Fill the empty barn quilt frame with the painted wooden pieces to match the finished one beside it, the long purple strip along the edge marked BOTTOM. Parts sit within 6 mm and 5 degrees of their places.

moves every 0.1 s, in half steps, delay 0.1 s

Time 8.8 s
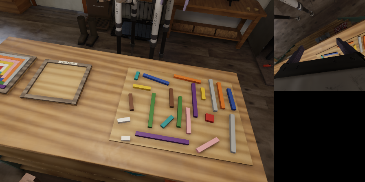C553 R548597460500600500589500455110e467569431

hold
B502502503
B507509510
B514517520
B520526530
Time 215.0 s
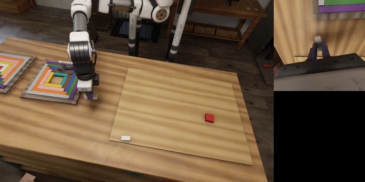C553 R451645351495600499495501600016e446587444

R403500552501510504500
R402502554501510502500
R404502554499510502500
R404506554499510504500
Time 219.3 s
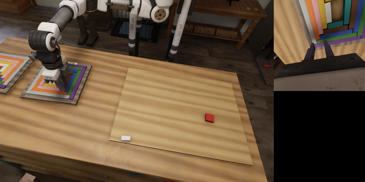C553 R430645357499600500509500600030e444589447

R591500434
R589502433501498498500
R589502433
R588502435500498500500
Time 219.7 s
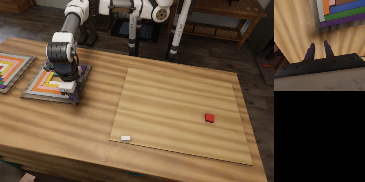C553 R448645343500600500508500600030e449588434

R588502435
R589502433500498500500
R589504433
R588504435500498500500
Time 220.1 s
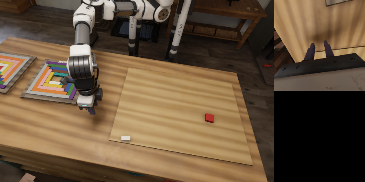C553 R467645329500600501506499600030e456588419

R588506435
R588510435498496499500
R587514435
R578520443500498500500
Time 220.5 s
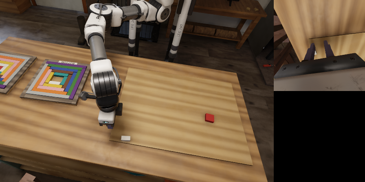C553 R486647316500600500504500600030e467590405

R567526452
R544528467
R524526482
R508516494
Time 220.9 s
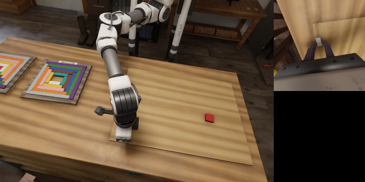C553 R496652308500600500504500600030e476593397

hold
hold
R500506500500498500500
R500514500500496500500
R500518500
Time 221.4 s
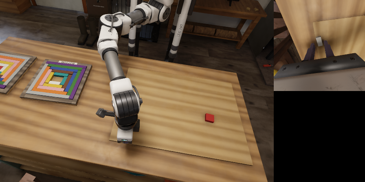C553 R496654308500600500503500600030e476594397

R498518501500498500500
R498514501
R500510500
hold
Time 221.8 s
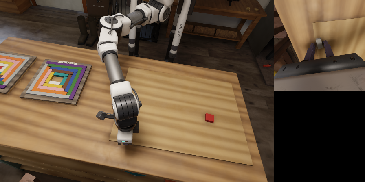C553 R496657308500600500502500600030e475596397

hold
R500500500500500500478
hold
hold
hold
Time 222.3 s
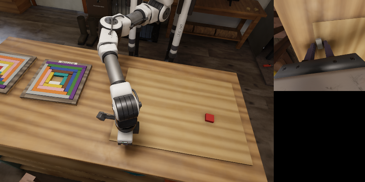C553 R496657308500600500502500600017e475596397

hold
hold
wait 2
R500482500
R495466503498498499500
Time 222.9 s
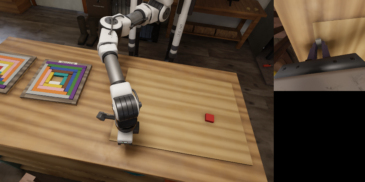C553 R496656308500600500502500600016e475595397

R476452518498490499500
R454454537500478500500
R434462552500470500500e446486552
R423474560501464498500
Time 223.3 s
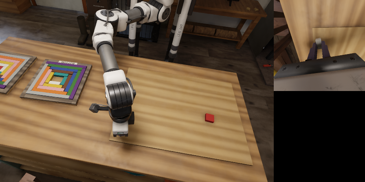C553 R488647315500600499488501599016e468591404

R418484564501462498500
R417490566500462500500
R417494566500462500500
R415496566500460500500
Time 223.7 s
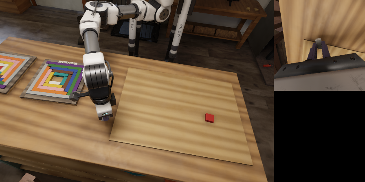C553 R471645328500600500462500592016e456590418

R415500566500460500500
R417500566500462500500
R417500566500462500500
R417500566500462500500
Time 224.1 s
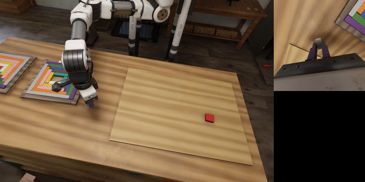C553 R453645342500600500437500578016e448590433

R415500566500462500500
R417500566500460500500
R417500566499460502500
R417502566499462502500
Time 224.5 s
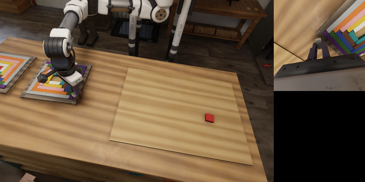C553 R436645356500600500418500557016e444591447

R415502566500462500500
R415504566500462500500
R418506564500460500500
R420510565500462500500
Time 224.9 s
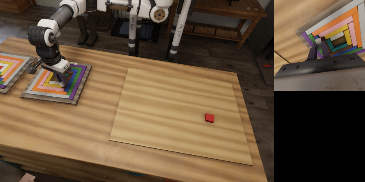C553 R418646370500600500406500533016e442593458

R425514560500464500500
R434520552499470502500
R455524535499480502500
R474524520
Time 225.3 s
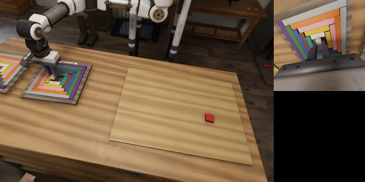C553 R405649380500600500401500512016e441596464

R487514509
hold
hold
hold
R500506500
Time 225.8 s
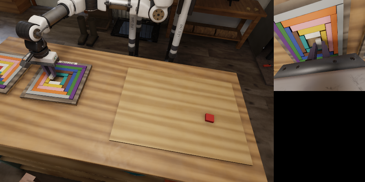C553 R403651382500600500401500511016e441596465

R500512500502500501500
R500514500
R500512500502500501506
R498512501
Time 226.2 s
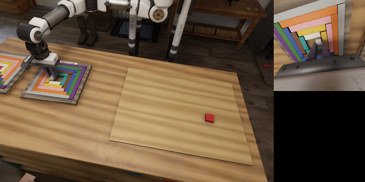C553 R403654382499600501401499511016e441597464

R498510501
R496508501
R496504501500500500510
R498502499500500500504
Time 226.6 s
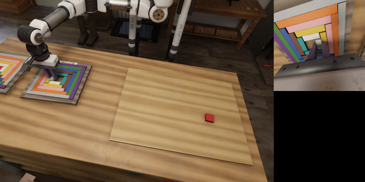C553 R402655382499600501401499511026e441598464

hold
R500500500
hold
hold
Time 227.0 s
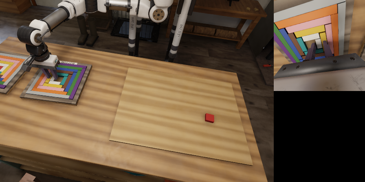C553 R402655382499600501401499511020e441598464

hold
hold
R502484499
R511466497500500500528
R538456490
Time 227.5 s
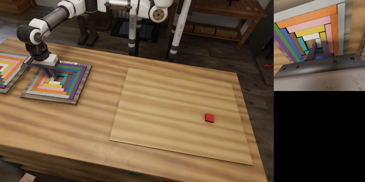C553 R403652381499600501401499511020e441596464

R569460484500502500500
R591468477
R605476473500502500500e501490502
R612486471500502500500
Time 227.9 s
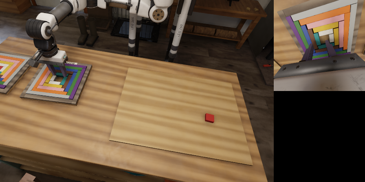C553 R420645377499600501401499513048e441592465

R614492471501504498500
R614498471
R614500471500502500500
R612500471500502500500
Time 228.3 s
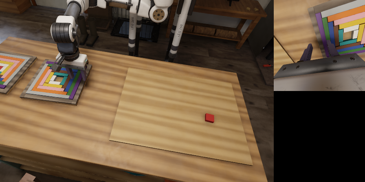C553 R444645371499600501401499515048e442591462

R612500471
R612500471499502498500
R614500471499504498500
R614500471
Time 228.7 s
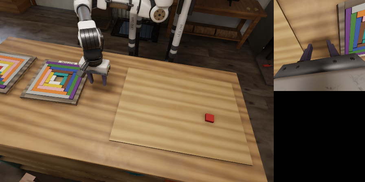C553 R468645365499600500401499517048e443589453

R612502471500502500500e514500435
R612502471500502500500
R612502471
R611500473501502498500
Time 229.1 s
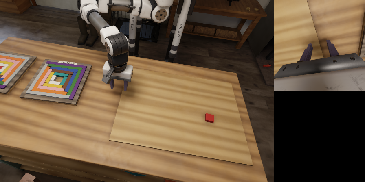C553 R491645359499600500402499518048e447588438

R612502471501504498500
R612502471
R614500471500502500500
R614500471500502500500
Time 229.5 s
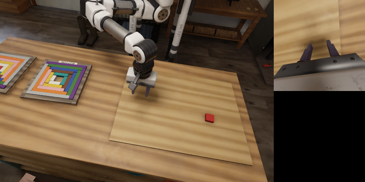C553 R515645353500600501402499520048e455586422

R612502471500504500500
R612502471
R612500471498502499500e566504425
R613500473498502499500
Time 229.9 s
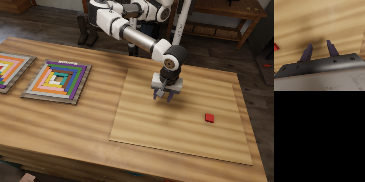C553 R539645347499600500403499522048e469585405

R611502473
R612504471501502498500
R612506471501504498500
R612508471
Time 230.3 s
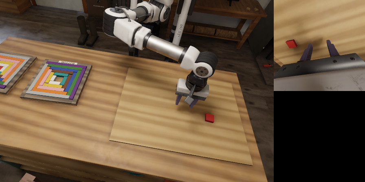C553 R562646341500600501403500524048e486586391

R609512472498502499500
R601520474498502499500
R587524478500502500500
R560528485500502500500
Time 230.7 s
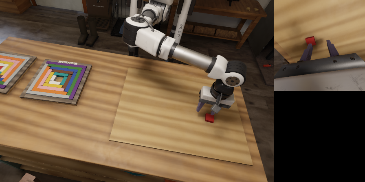C553 R583650336500600500403500526048e505588382

R534526491
R512518495
hold
hold
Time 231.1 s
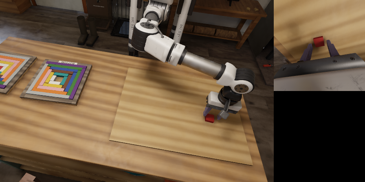C553 R588653335500600500403500526048e509590381

hold
hold
R500506500
R502514501
R502518501
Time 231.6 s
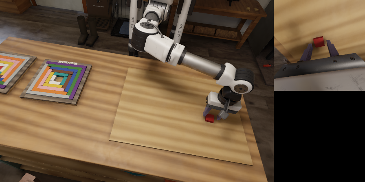C553 R588655335500600500403500526048e509591381

R502516501
R500512500
R500510500
hold
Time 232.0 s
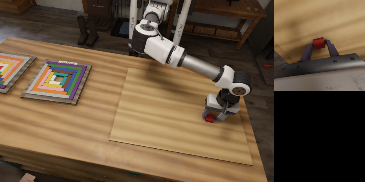C553 R588657335500600500403500526048e509592380

hold
R500500500500500500477
hold
hold
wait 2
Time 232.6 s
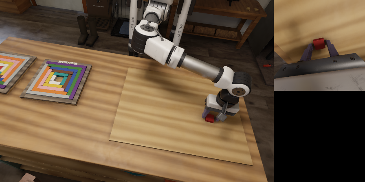C553 R588658335500600500403500526035e509592380

hold
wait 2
R500484500
R494466500
R471452507500506500500
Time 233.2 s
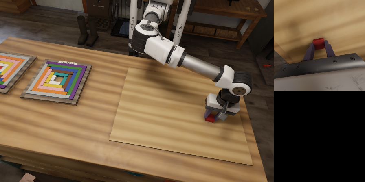C553 R588654335500600500403500526034e509591381

R444452516500514500500
R417460523502520501500
R399472528502522499500e408486541
R392484530502524499500
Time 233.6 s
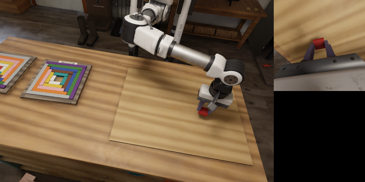C553 R572646339501600500408500538034e494585387

R390492530502526499500
R391494528502526501500
R390496530502526501500
R392498530502524501500
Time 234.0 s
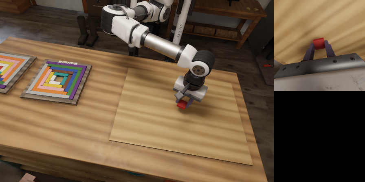C553 R549645345501600501416501555034e475583400

R392500530502524499500
R391500528502526499500
R391500528502526499500
R390500530502524499500e441508577
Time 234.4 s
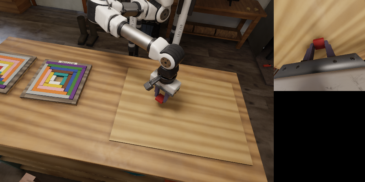C553 R526645351503600502428501569034e460583415

R390500530502524501500
R390500530502526501500
R393500528502526499500
R393500528502526499500
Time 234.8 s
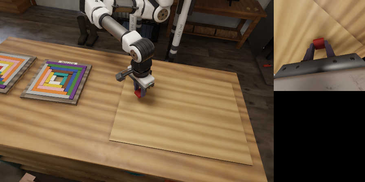C553 R503645358504600503441500581034e450584432

R391500528502524499500
R391498528500524500500
R391500528500526500500
R391500528501526498500
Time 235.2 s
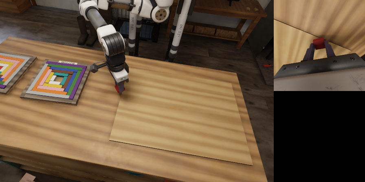C553 R480645363506600502457500590034e445584448

R390500530502526499500
R390500530502526499500
R393500528500524500500e492514545
R393500528500524500500e493514540
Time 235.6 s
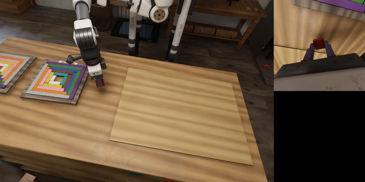C553 R457645369507600502475500597034e443586459

R391502528501526498500
R391502528501526498500
R391504528501524498500
R391506528500524500500
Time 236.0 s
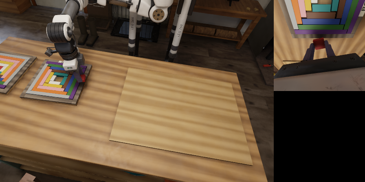C553 R434645375509600501492500600034e442588465

R393510526500526500500
R404514525500524500500
R417520523501520498500
R442522515500512500500
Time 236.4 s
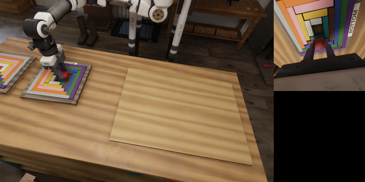C553 R414648381510599499509500600034e442591466

R467524507
R487516503
hold
hold
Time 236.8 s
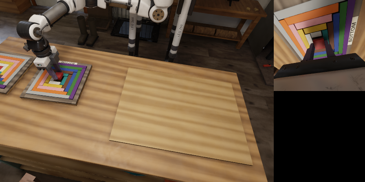C553 R410651382510600499511500599034e441592465

hold
R501500496
R502504494
R502506494
R501506498
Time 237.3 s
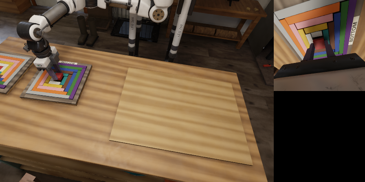C553 R410652381510600499511500599034e441593465

R498506499
hold
R498504499
R498506501501500502500
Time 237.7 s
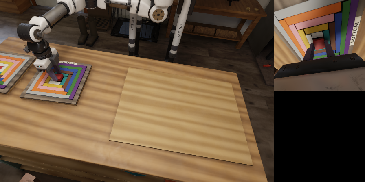C553 R409652381510600499511500599034e441593465

R498510501502500507500
R498510499501500511500
R496510499501500513500
R494508500501500513506
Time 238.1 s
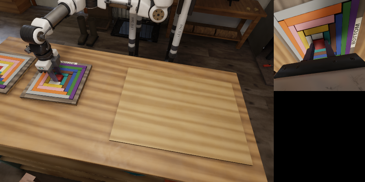C553 R409655381503600500511500599034e441593465

R500504500502500509500
R504502499
hold
R502500501500500500510
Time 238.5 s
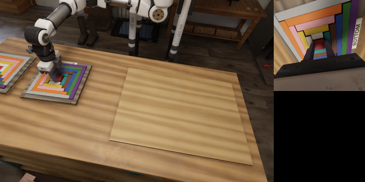C553 R409655381499600501511500599034e442592466

R502500501500500500504
hold
hold
hold
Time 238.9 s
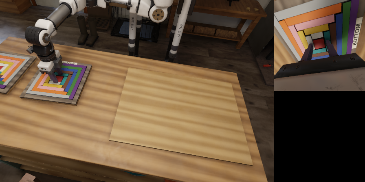C553 R409655381499600500511500599038e442592466

hold
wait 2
R500486500
R501470502500500500540
R507446506500500500540
